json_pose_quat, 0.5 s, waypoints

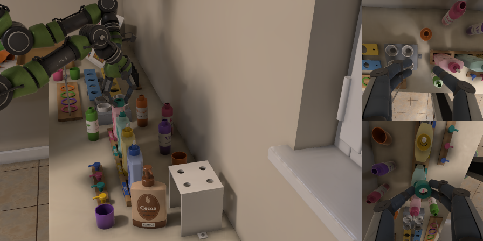R 583 31 227, -2 -1 -100, -97 -23 2, 25, tips 0 -22 145, 12 20 147, -12 21 146. L 619 279 240, 10 1 -99, -6 -100 -1, 41, tips 0 30 146, 12 -29 147, -12 -29 147. Base. Camera 431 -1274 812, 24 86 -45, 96 -27 0
{"right": {"position": [0.583, 0.031, 0.227], "rotation": [0.009, 0.786, -0.618, -0.008], "gripper": 0.025, "thumb": [0.000, -0.022, 0.145], "index": [0.012, 0.020, 0.147], "middle": [-0.012, 0.021, 0.146]}, "left": {"position": [0.619, 0.279, 0.240], "rotation": [0.006, -0.998, 0.032, -0.051], "gripper": 0.041, "thumb": [0.000, 0.030, 0.146], "index": [0.012, -0.029, 0.147], "middle": [-0.012, -0.029, 0.147]}, "base": [0.000, 0.000, 0.000]}

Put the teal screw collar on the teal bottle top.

{"right": {"position": [0.594, 0.055, 0.213], "rotation": [0.007, 0.790, -0.612, -0.007], "gripper": 0.011, "thumb": [0.000, -0.012, 0.142], "index": [0.012, 0.012, 0.144], "middle": [-0.012, 0.014, 0.144]}, "left": {"position": [0.618, 0.278, 0.241], "gripper": 0.042}}
